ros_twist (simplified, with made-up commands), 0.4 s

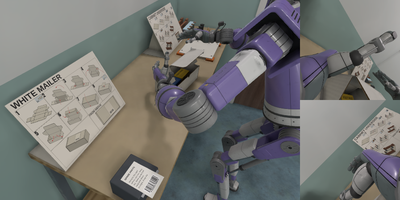R 480 -93 1035, 53 83 -19, 84 -53 2, 58, tips 15 5 124, 21 77 125, 4 79 125, -12 107 122. L 447 105 961, -1 -100 -4, -100 1 0, 81, tips 123 -20 41, 21 -115 120, 4 -117 124, -12 -116 118. Base. Camera 18 858 1455, 46 -62 -63, -81 -59 -1

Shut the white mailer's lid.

right_twist: {linear: {x: -0.006, y: 0.058, z: 0.027}, angular: {x: -0.68, y: 0.05, z: 0.18}}
right_gripper: {position: 0.037}
right_thumb: {thumb_x: 0.002, thumb_y: 0.032, thumb_z: -0.002}
right_index: {index_x: 0.000, index_y: -0.022, index_z: -0.003}
right_middle: {middle_x: 0.000, middle_y: -0.012, middle_z: -0.003}
right_ring: {ring_x: 0.001, ring_y: -0.005, ring_z: 0.003}
left_twist: {linear: {x: 0.032, y: 0.020, z: -0.097}, angular: {x: 0.19, y: -0.01, z: -0.24}}
left_gripper: {position: 0.081}
left_thumb: {thumb_x: 0.000, thumb_y: 0.000, thumb_z: 0.000}
left_index: {index_x: 0.000, index_y: 0.000, index_z: 0.000}
left_middle: {middle_x: 0.000, middle_y: 0.000, middle_z: 0.000}
left_ring: {ring_x: 0.000, ring_y: 0.000, ring_z: 0.000}
cmd_vel: {linear: {x: 0.000, y: 0.000}, angular: {z: 0.000}}
